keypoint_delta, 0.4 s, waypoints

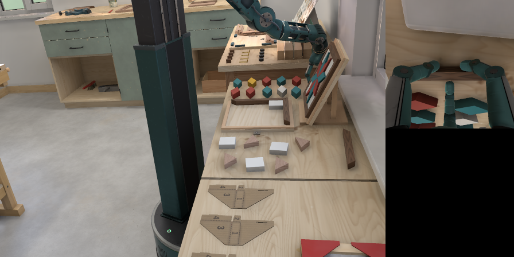R 497 612 1600, 0 100 0, -59 0 -81, 44, tips 0 -30 152, 26 15 152, -26 15 153. Base. Camera 635, -5 43 90, 99 11 0

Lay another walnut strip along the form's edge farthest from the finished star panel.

R500500500491500488508500512t500507500i493495500m507495500 B500500500
